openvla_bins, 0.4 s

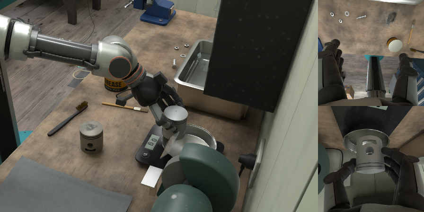R 37 30 1001, 61 65 45, 7 -61 79, 56, tips 0 -39 145, 23 30 146, 0 35 146, -23 31 146. L -4 -366 1244, -8 79 61, -34 56 -76, 126, tips 0 76 145, 23 -74 147, 0 -74 147, -23 -74 147. Camera 763, 8 -79 -61

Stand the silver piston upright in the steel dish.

130 134 122 128 129 130 84 128 128 128 128 128 128 128 128 128 128 128 128 128 128 128 128 128 128 255 128 128 128 128 128 128 128 128 128 128 128 128
